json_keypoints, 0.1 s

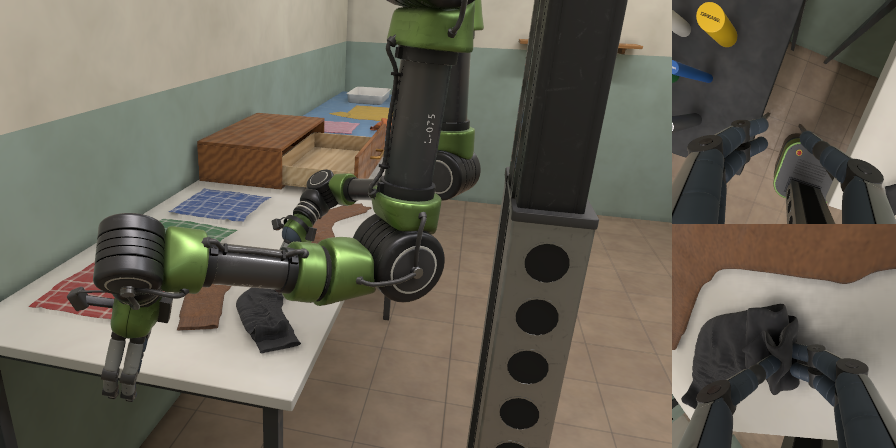R 393 -210 23, 14 32 -94, -35 -87 -35, 9, tips 0 -13 143, 12 14 145, -12 14 145. L 433 373 150, 20 6 -98, 26 -97 0, 34, tips 0 26 145, 12 -25 147, -12 -25 147. Base. Camera 21 938 642, 20 -91 -37, -97 -23 3
{"right": {"points": [376.7, -248.5, 135.3, 398.0, -197.0, 28.0, 388.0, -222.2, 17.9], "thumb": [0.0, -12.5, 142.8], "index": [11.5, 13.5, 144.8], "middle": [-11.5, 13.5, 144.6]}, "left": {"points": [409.0, 366.4, 267.5, 440.3, 347.1, 150.1, 426.4, 399.0, 150.2], "thumb": [0.0, 26.0, 145.4], "index": [11.5, -25.1, 146.7], "middle": [-11.5, -24.6, 146.6]}, "base": [0.0, 0.0, 0.000]}

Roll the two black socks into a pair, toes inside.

{"right": {"points": [377.2, -249.8, 133.3, 397.8, -198.5, 26.4, 390.9, -215.6, 18.7], "thumb": [0.0, -1.5, 138.3], "index": [11.5, 4.1, 141.8], "middle": [-11.5, 4.0, 141.6]}, "left": {"points": [408.9, 366.5, 267.4, 440.3, 347.1, 150.1, 426.2, 399.3, 150.1], "thumb": [0.0, 25.9, 145.5], "index": [11.5, -24.9, 146.8], "middle": [-11.5, -24.9, 146.7]}, "base": [0.0, -0.1, 0.000]}
